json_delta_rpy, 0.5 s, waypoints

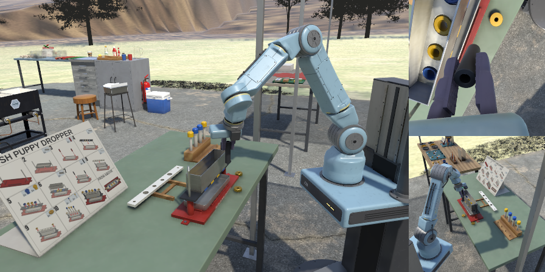R 526 21 197, 0 -34 -94, -100 0 0, 19. Camera 798 1012 596, -17 -93 -33, -98 19 -2

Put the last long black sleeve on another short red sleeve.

{"arm": {"position": {"x": 122.9, "y": 86.9, "z": 58.2}, "rotation": {"roll": -0.2, "pitch": 0.1, "yaw": 7.7}, "grip": 0.15}}
